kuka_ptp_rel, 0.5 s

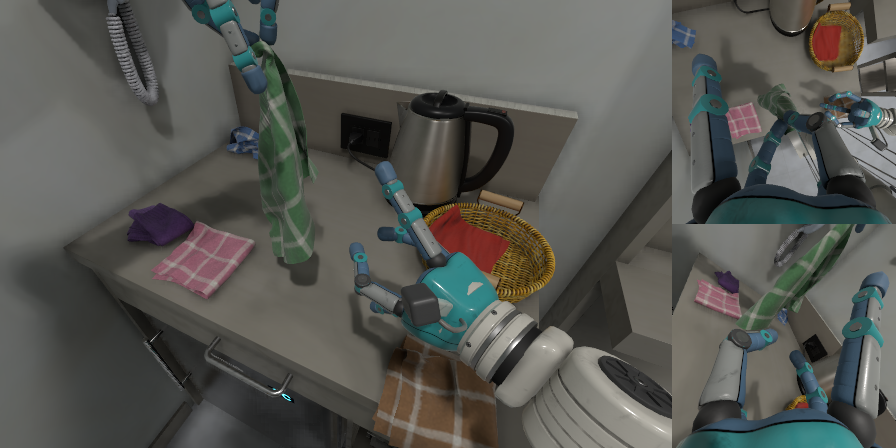R joints 5 15 -48 95 -49 1 153, 400 31 294, 64 76 -4, 76 -65 0, 23, tips 0 -18 123, 91 0 113, 0 18 123, -96 0 108. L joints 46 33 -24 116 56 -107 167, 465 161 470, 32 -25 -91, 27 -90 34, 0, tips 0 9 124, 85 0 117, 0 -4 123, -76 0 122. Torso joints 561. Base. Head 13 41. Camera 158 18 533, 73 16 -66, 22 -98 0

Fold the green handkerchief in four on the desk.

R: PTP_REL {A1 -0.28, A2 -6.04, A3 3.60, A4 -3.12, A5 -1.28, A6 -1.49, A7 -2.73}
R: GRIP(23.5)
L: PTP_REL {A1 1.12, A2 -0.95, A3 -0.76, A4 -2.21, A5 -0.75, A6 0.68, A7 -0.58}
L: GRIP(0.3)
